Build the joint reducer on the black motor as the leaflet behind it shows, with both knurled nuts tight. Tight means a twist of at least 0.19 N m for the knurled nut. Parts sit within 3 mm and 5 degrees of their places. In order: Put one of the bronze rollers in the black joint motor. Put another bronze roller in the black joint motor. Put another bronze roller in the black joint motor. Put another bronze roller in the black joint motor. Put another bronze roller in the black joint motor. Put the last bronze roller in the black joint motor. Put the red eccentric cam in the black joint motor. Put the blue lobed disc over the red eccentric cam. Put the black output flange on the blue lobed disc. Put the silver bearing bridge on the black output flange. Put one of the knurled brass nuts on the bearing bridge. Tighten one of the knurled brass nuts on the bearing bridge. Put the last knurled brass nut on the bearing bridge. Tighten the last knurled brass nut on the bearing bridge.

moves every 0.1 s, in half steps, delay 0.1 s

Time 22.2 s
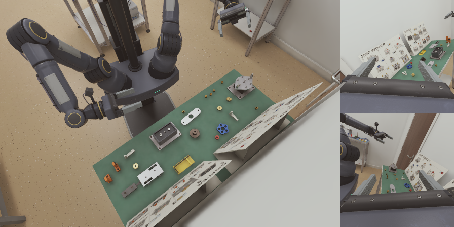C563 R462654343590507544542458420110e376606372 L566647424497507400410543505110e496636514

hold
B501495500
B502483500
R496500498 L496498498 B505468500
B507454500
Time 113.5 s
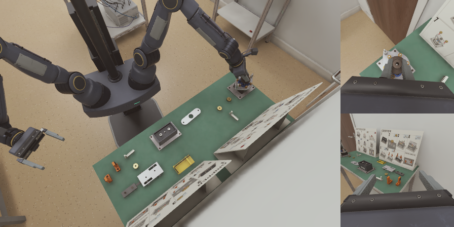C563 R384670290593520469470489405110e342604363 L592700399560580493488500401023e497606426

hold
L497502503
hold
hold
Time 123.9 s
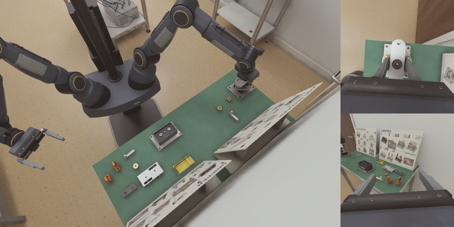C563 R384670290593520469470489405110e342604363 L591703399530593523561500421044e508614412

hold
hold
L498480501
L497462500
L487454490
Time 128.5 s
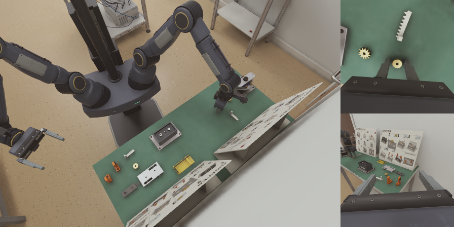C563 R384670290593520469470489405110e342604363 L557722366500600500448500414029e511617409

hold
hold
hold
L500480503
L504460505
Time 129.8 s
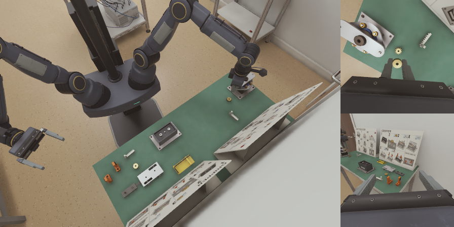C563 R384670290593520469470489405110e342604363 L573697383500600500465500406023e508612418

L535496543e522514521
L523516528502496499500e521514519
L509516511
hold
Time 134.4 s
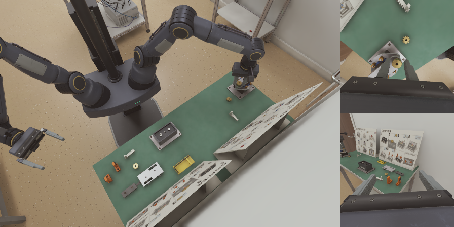C563 R384670290593520469470489405110e342604363 L580701390500600500400500505035e506616399

L500498503500386500500
L500498500500390500500
L498500501500388500500
L498498501500412500500
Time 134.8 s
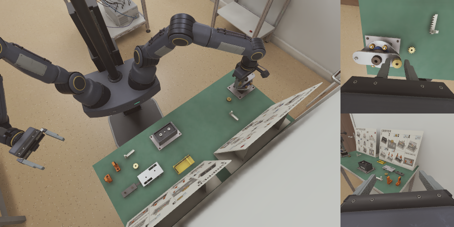C563 R384670290593520469470489405110e342604363 L580701390500600500428500431035e505618392

L498498501500456500500
hold
hold
L498500501500500500465
hold
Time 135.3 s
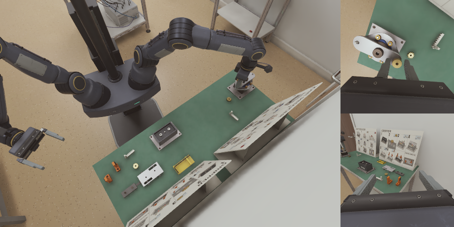C563 R384670290593520469470489405110e342604363 L580701390500600500451500413035e505620389

hold
hold
hold
hold
L498498501500524500500
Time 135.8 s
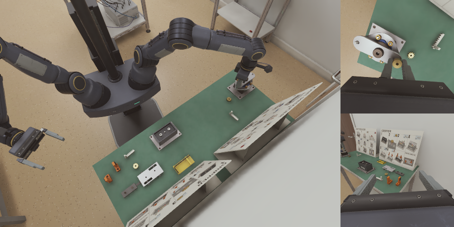C563 R384670290593520469470489405110e342604363 L580701391500600500451500413023e505620389

L498498501500568500500
L498498501500600500500
L498498501499612498500
L498498501499614498500
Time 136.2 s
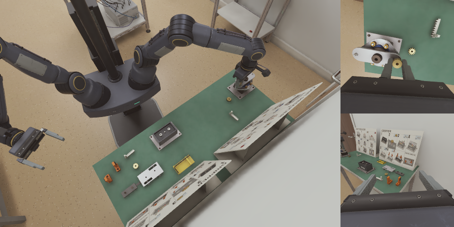C563 R384670290593520469471489405110e342604363 L580701391500600500421500438023e505618392

L498498501500612500500
L498498501500612500500
L497498500500616500500
L497498500500614500500
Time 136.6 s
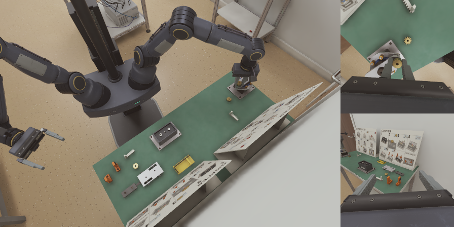C563 R384670290593520469471489405110e342604363 L580701391500600500401500515023e506616399

L497498500498612501500
L497498500498614501500
L497498500500612500500
L497498500500610500500
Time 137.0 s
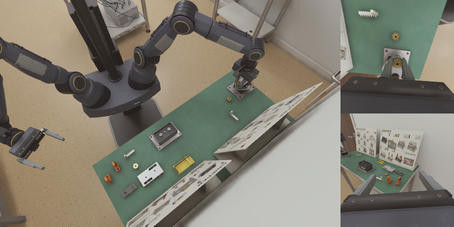C563 R384670290593520469471489405110e342604363 L580701391500600500444500583023e508615405

L497498500500610500500
L497498500500614500500
L498498501500614500500
L498498501500612500500
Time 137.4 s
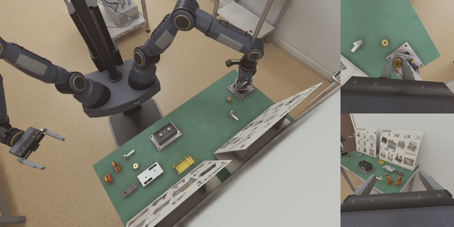C563 R384670290593520469471489405110e342604363 L580701391500600500520500598023e509614410

L498498501500612500500
L498498501500614500500
L498498501500612500500
L498498501500614500500
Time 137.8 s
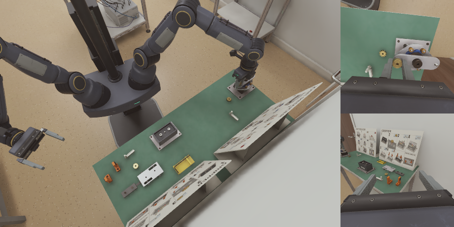C563 R384670290593520469470489405110e342604363 L580701391500600500585500553023e510615414

L498498501500614500500
L498498501500612500500
L498498501500614500500
L498498501500614500500
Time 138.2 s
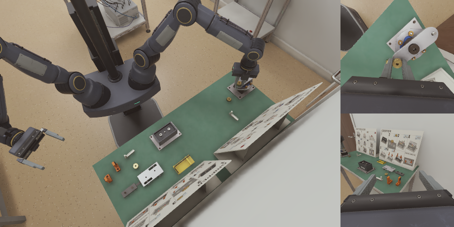C563 R384670290593520469470489405110e342604363 L580701391500600500597500476023e511615417

L498496501500612500500e502500506
L498496501500614500500
L498496501500616500500
L498496501500612500500
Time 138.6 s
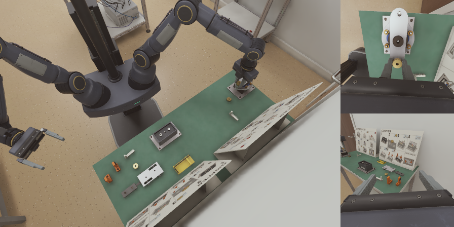C563 R384670290593520469471489405110e342604363 L580701391500600500549500413023e512615419

L498496501500610500500
L498496501500590500500
L498496501499546498500
L498496501499514498500
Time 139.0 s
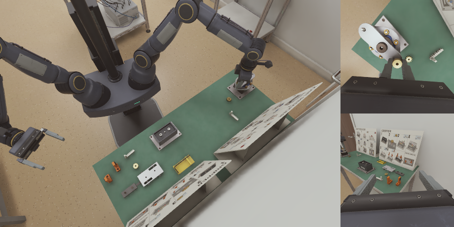C563 R384670290593520469471489405110e342604363 L580701391500600500476500403023e513616422

hold
L498496501500500500500
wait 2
L498496501500500500512
hold
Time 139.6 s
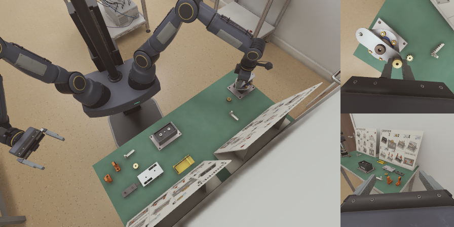C563 R384670290593520469470489405110e342604363 L580701391500600500470500405023e513616422

hold
hold
hold
hold
L498500501500476500500
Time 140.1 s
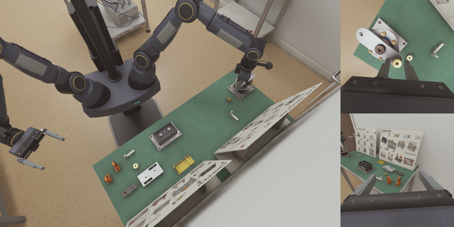C563 R384670290593520469470489405110e342604363 L580701391500600500470500405035e513616422

L498500501500432500500
L498498501500400500500
L498498501500386500500
L498498501500386500500
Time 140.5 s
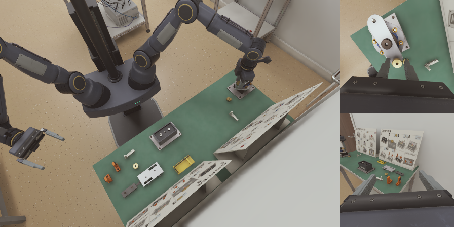C563 R384670290593520469470489405110e342604363 L580701391500600500520500402035e512616421

L498500501500386500500
L498498501500388500500
L497498503500386500500
L498498501500388500500
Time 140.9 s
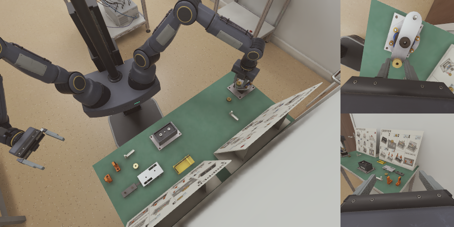C563 R384670290593520469470489405110e342604363 L580701391500600500585500448035e511615418

L498498501500388500500
L498500501500386500500
L498500501500390500500
L498498501500388500500
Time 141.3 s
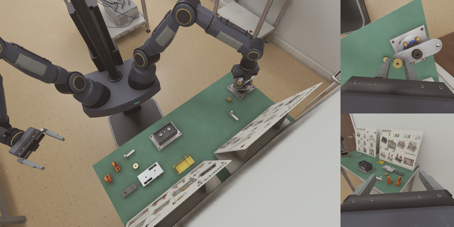C563 R384670290593520469470489405110e342604363 L580701391500600500597500526035e510614415

L498498501500388500500
L498498501500388500500
L498498501498388501500
L498498501498386501500
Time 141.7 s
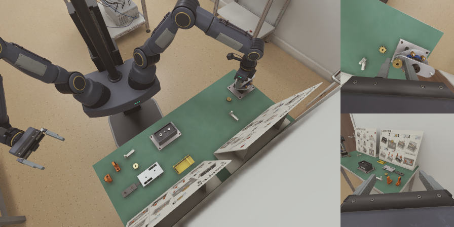C563 R384670290593520469470489405110e342604363 L580701390500600500549500587035e509614412

L500498503500386500500e493502472
L500498503500388500500
L498498501500386500500
L498500501500386500500
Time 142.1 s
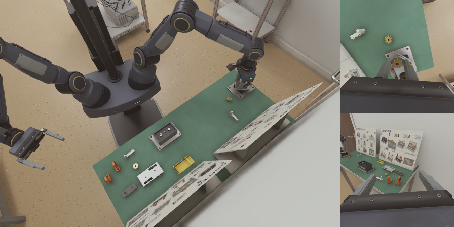C563 R384670290593520469470489405110e342604363 L580701391500600500470500595035e508615407

L498500501500388500500
L498498501500386500500
L498498501500388500500
L498498501500388500500
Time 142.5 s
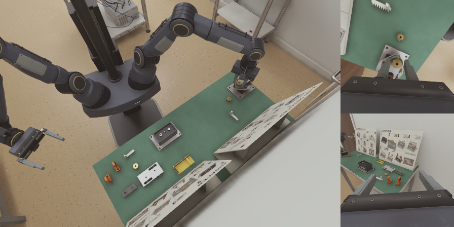C563 R384670290593520469470489405110e342604363 L580701391500600500410500544035e507615402

L498498501500386500500
L498500501500388500500
L500500503500390500500
L500500503500388500500
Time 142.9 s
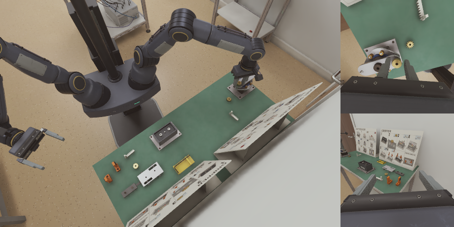C563 R384670290593520469470489405110e342604363 L580701390500600500406500465035e506617396

L498498501500388500500
L498498501500412500500
L498498501500456500500e496508480
hold
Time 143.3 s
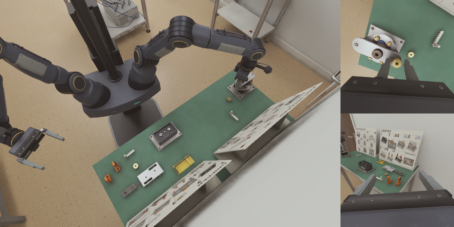C563 R384670290593520469470489405110e342604363 L580701390500600500450500414035e505619390

hold
L498500501500500500465
hold
hold
hold
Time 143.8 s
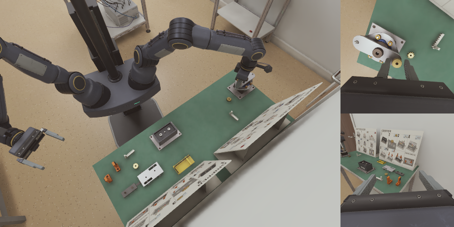C563 R384670290593520469470489405110e342604363 L580701390500600500452500412032e505619389

hold
L498498501
L498498501500526500500
L498498501500568500500
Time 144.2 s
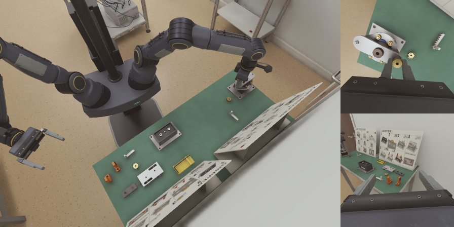C563 R384670290593520469470489405110e342604363 L580701391500600500450500413023e505619389

L498498501500600500500
L498498501500610500500
L498498501500612500500
L497498500500614500500
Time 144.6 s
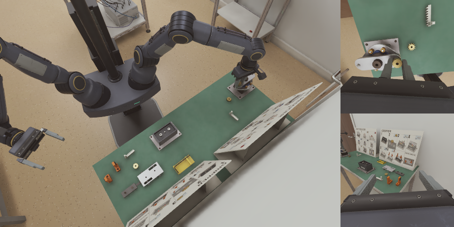C563 R384670290593520469471489405110e342604363 L580701391500600500406500465023e506617394

L497498500500614500500
L497498500498614501500
L497498500498614501500
L497498500498614501500
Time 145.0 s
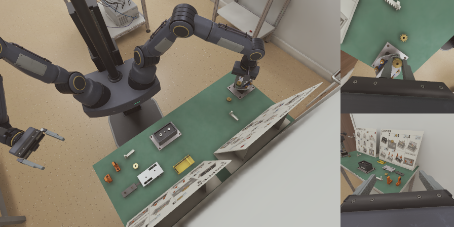C563 R384670290593520469471489405110e342604363 L580701391500600500410500544023e507615401

L497498500498614501500
L497498500500612500500
L497498500500612500500
L496498501498614501500
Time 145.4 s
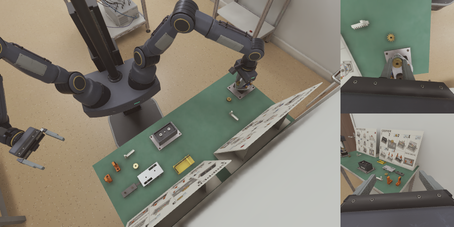C563 R384670290593520469471489405110e342604363 L580701391500600500470500596023e508615406

L496498501498612501500
L496496501500610500500
L496496501500614500500
L496496501500614500500
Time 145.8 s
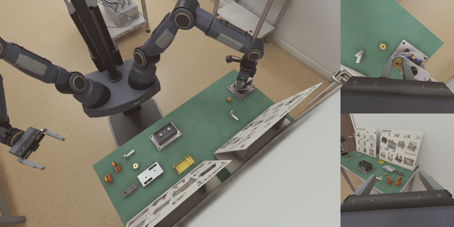C563 R384670290593520469471489405110e342604363 L580701391500600500548500588023e509614411

L497496503500614500500
L497496503501612502500
L497496503500614500500
L497496503500610500500
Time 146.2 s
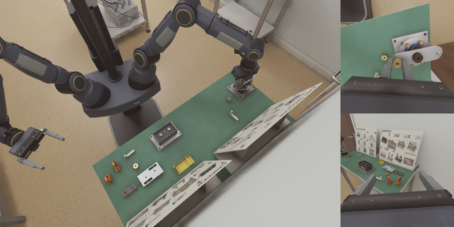C563 R384670290593520469470489405110e342604363 L580701390500600500597500525023e510615415

L497496503500614500500
L497496503500612500500
L498496501500612500500
L498496501500614500500
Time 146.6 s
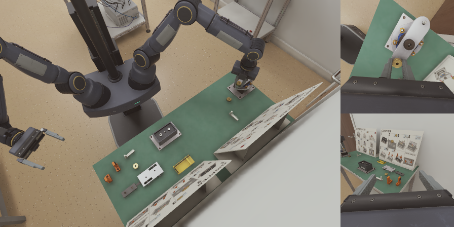C563 R384670290593520469470489405110e342604363 L580701390500600500585500447023e511615418

L498496501500612500500
L498496501500612500500
L498496501500612500500
L498496501500614500500
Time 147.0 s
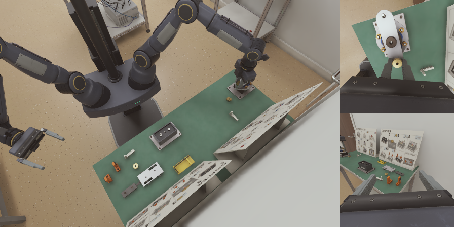C563 R384670290593520469471489405110e342604363 L580701391500600500521500402023e512616421

L498496501500590500500
L498496501500548500500
hold
hold
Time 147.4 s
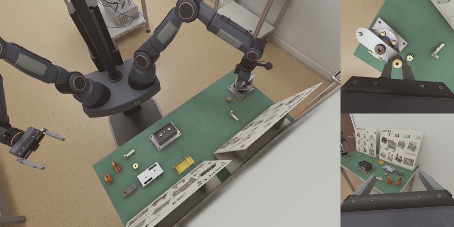C563 R384670290593520469471489405110e342604363 L580701391500600500470500405023e513616423

hold
hold
hold
L498494501
hold
hold
L498494501500500500512
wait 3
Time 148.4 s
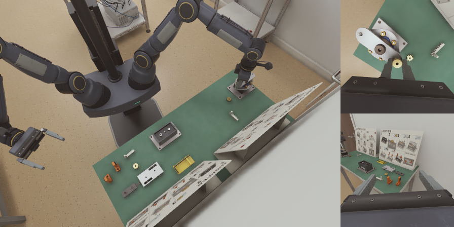C563 R384670290593520469470489405110e342604363 L580701391500600500470500405030e513616423

L498500501500476500500
L498500501500432500500
L498500501500398500500e492496481
L498498501500390500500
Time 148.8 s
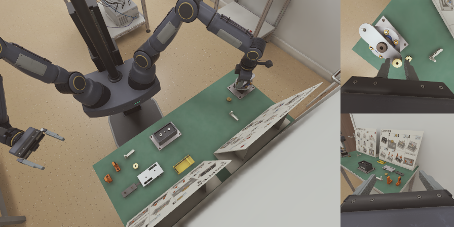C563 R384670290593520469470489405110e342604363 L580700391500600500491500400035e513616422

L498498501500390500500
L497498503500386500500
L498498501500388500500
L498498501500386500500
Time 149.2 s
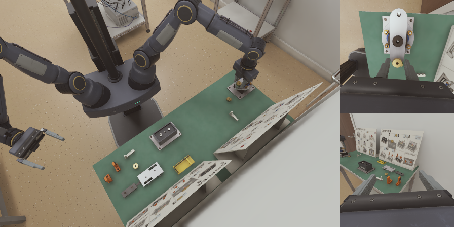C563 R384670290593520469470489405110e342604363 L580700391500600500565500424035e511615419

L498500501500388500500
L498500501500386500500
L498498501500388500500
L498498501500388500500
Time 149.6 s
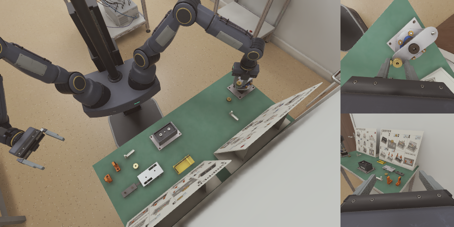C563 R384670290593520469470489405110e342604363 L580701391500600500600500495035e510615416

L498498501500388500500
L498498501500388500500
L498498501500386500500
L498498501500388500500
